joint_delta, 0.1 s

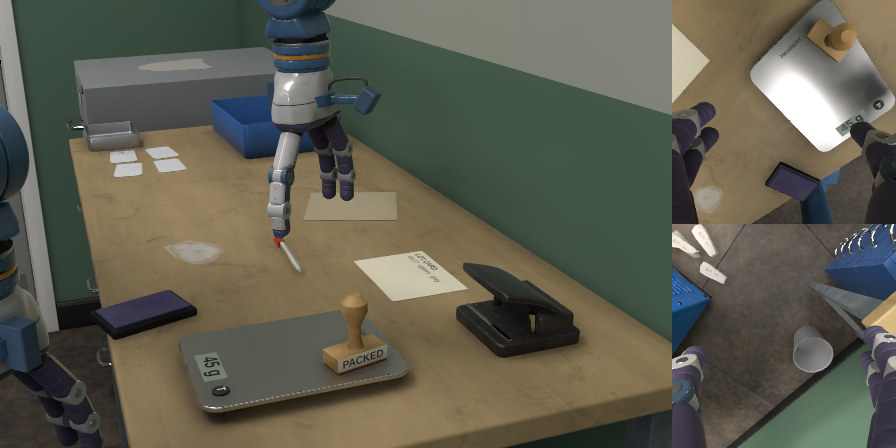R joints 121 0 67 0 -53 -90, 659 -225 92, 0 0 -100, 0 100 0, 126, tips 0 -75 146, 12 74 147, -12 74 147. L joints 127 -1 65 0 -60 91, 668 218 166, 2 1 -100, 0 -100 -1, 114, tips 0 66 146, 12 -65 147, -12 -65 147. Torso joints 748. Camera 1105 -581 460, -43 84 -33, 89 45 -3

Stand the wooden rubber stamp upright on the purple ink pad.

R499500498500498500500 L458476444516526514485t500492499i500511499m500511499
